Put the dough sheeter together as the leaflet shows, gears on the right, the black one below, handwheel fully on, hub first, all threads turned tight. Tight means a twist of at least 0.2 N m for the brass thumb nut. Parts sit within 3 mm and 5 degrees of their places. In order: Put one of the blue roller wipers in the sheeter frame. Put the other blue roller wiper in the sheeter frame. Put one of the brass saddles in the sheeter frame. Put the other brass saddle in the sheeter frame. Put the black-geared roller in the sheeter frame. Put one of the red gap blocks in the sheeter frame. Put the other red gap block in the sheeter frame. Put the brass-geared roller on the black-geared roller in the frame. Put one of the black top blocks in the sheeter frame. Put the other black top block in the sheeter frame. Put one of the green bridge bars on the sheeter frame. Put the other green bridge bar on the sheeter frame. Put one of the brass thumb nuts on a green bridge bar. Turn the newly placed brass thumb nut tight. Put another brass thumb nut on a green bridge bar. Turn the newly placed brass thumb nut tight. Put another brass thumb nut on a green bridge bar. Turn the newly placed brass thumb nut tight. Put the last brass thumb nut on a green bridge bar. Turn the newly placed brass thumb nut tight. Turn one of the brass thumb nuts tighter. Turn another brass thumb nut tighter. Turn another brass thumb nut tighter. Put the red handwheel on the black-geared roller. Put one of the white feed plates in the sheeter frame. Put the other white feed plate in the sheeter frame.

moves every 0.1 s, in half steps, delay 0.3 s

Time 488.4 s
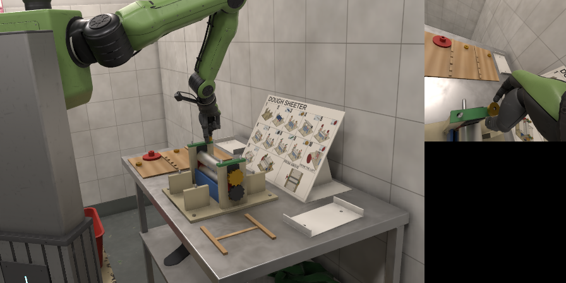C516 R492589574501600495518505598021t515522624i516572625m506543574r490540566e512476526

R500498498497484497500
R500498498
hold
hold
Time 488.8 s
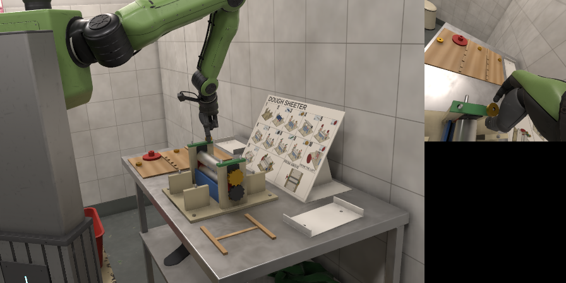C516 R492589574507599492497508600021t515522624i516572625m506543574r490540566e512475525

Rt500504500i499497500
Rt500512500i500489500
Rt500512500i500489500
Rt500503500i500496500
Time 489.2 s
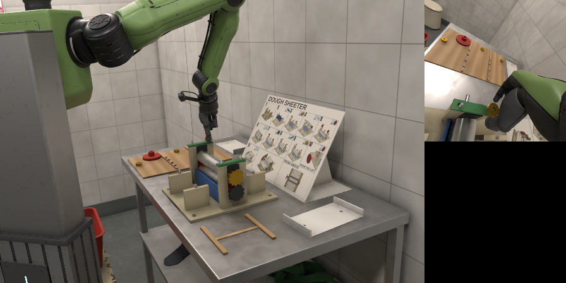C516 R492589574508599492495509600021t515522624i516572625m506543574r490540566e512474525

Rt501509497i501494497m500500499r500500499
Rt502522492i503481492m500500497r500500497
Rt504534485i505470485
Ri505472486m500500497r500500497
Rt504535484i505470485m500500497r500500497
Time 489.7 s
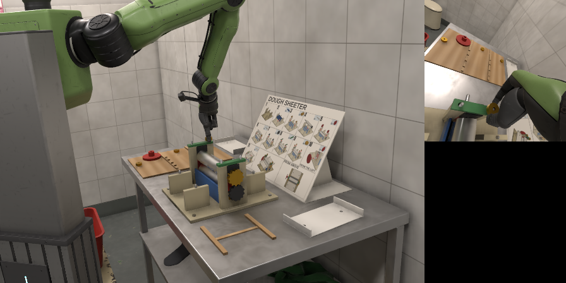C516 R492589574508599492495509600011t515528625i515564625m506543574r490540566e512474525

Ri504469485m500500497
Rm500500497r500500497
Rm500500497
Rm500500497r500501497
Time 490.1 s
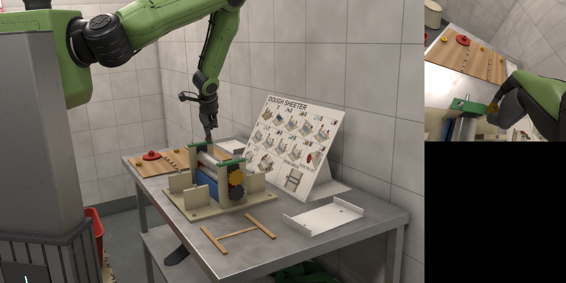C516 R492589574508599492495509600008t515530624i517562624m506544570r490540562e512475525

hold
R498500500502506491500m500500497r500501498
R498502498504512481500
R496500499508514478500m500501498r500501498
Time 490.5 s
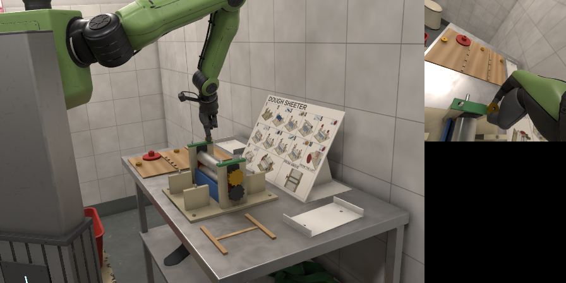C516 R492589574508599492495509600008t515530624i516562624m506544566r490541559e512475525

R496498501508514482500
R498500500507516494500t507535484m500501499r500501499
R502498500506518507500
R502498500505518513500
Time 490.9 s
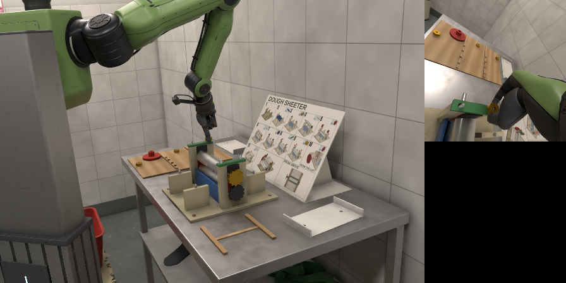C516 R492589574519598494505505600009t513530624i517562624m506544563r490542556e507474534

R504498499505516513500
R504498499505516513500
R504498499504518511500t510535484i504470485
R504498499506518511500
